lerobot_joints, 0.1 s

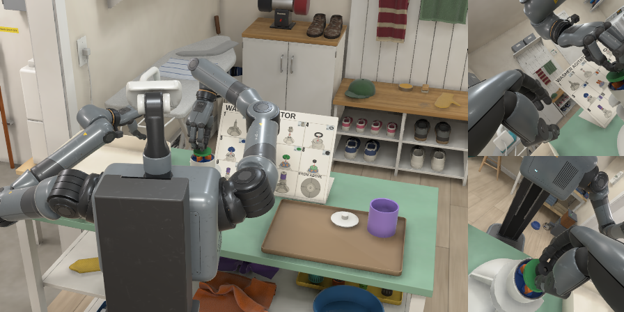R joints 99 29 -75 51 136 -113 -106, 570 -38 258, -3 -1 -100, -93 36 2, 21, tips 17 29 123, 25 67 125, 6 66 124, -13 42 57. L joints 25 59 -14 126 57 -44 17, 604 143 286, 46 -36 -81, -64 50 -58, 36, tips 17 -20 123, 26 -73 124, 6 -73 124, -15 -73 121. Torso joints 611. Base. Camera -1220 -272 1161, 88 7 -46, 8 -100 1
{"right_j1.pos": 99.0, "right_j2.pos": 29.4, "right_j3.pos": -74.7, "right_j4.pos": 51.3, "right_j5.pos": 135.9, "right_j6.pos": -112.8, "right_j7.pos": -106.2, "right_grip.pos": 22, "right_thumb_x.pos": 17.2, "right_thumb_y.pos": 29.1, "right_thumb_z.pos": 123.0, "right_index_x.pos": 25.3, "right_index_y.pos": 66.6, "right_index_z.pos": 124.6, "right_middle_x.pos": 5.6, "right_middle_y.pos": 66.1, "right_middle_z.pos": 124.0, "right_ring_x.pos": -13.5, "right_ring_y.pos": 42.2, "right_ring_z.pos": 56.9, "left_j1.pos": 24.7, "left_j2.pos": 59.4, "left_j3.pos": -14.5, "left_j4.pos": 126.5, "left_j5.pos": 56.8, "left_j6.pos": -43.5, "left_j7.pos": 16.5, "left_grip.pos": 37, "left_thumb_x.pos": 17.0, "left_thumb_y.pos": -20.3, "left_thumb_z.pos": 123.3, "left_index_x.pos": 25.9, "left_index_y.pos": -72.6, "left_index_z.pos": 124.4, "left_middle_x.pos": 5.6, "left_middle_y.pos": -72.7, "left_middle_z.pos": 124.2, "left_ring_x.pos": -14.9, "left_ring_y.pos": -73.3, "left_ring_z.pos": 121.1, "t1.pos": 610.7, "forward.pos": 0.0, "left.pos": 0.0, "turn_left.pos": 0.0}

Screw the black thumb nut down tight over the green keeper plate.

{"right_j1.pos": 98.2, "right_j2.pos": 31.9, "right_j3.pos": -74.5, "right_j4.pos": 53.8, "right_j5.pos": 137.3, "right_j6.pos": -109.3, "right_j7.pos": -100.5, "right_grip.pos": 6, "right_thumb_x.pos": 19.5, "right_thumb_y.pos": 51.4, "right_thumb_z.pos": 115.7, "right_index_x.pos": 24.4, "right_index_y.pos": 54.9, "right_index_z.pos": 121.2, "right_middle_x.pos": 5.6, "right_middle_y.pos": 54.8, "right_middle_z.pos": 119.7, "right_ring_x.pos": -13.3, "right_ring_y.pos": 41.8, "right_ring_z.pos": 57.1, "left_j1.pos": 24.8, "left_j2.pos": 59.3, "left_j3.pos": -14.6, "left_j4.pos": 126.4, "left_j5.pos": 56.7, "left_j6.pos": -43.6, "left_j7.pos": 16.6, "left_grip.pos": 37, "left_thumb_x.pos": 17.1, "left_thumb_y.pos": -20.3, "left_thumb_z.pos": 123.3, "left_index_x.pos": 25.8, "left_index_y.pos": -72.6, "left_index_z.pos": 124.4, "left_middle_x.pos": 5.6, "left_middle_y.pos": -72.7, "left_middle_z.pos": 124.2, "left_ring_x.pos": -15.4, "left_ring_y.pos": -72.8, "left_ring_z.pos": 121.1, "t1.pos": 610.6, "forward.pos": 0.0, "left.pos": 0.0, "turn_left.pos": 0.0}
